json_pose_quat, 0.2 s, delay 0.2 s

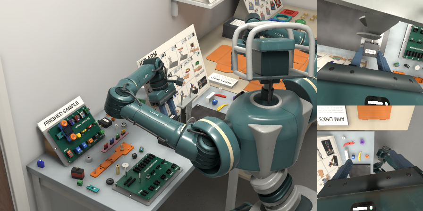R 379 -326 970, 0 0 -100, -86 -51 0, 110. L 404 67 892, -36 -12 -93, -29 96 -1, 39. Base. Camera -752 1075 1935, 65 -53 -54, -63 -77 0
{"right": {"position": [0.379, -0.326, 0.970], "rotation": [0.001, 0.868, -0.496, 0.001], "gripper": 0.110}, "left": {"position": [0.404, 0.067, 0.892], "rotation": [0.188, 0.145, -0.971, 0.033], "gripper": 0.039}, "base": [0.000, 0.000, 0.000]}

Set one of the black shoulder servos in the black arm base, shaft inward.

{"right": {"position": [0.380, -0.326, 0.970], "rotation": [0.000, 0.868, -0.496, 0.001]}, "left": {"position": [0.399, 0.067, 0.875], "rotation": [0.188, 0.141, -0.971, 0.032], "gripper": 0.028}}
